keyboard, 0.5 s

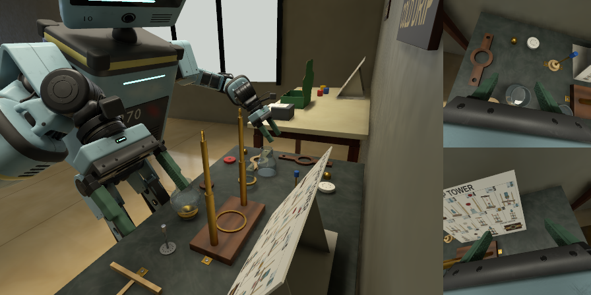R -116 218 315, 56 76 -32, -50 0 -87, 110. L 187 354 920, 51 80 -31, -51 -1 -86, 76. Base. Camera 519, -3 39 92, 100 7 0

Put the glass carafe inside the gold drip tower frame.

L> a24 r8 s5 i1 q19 j2
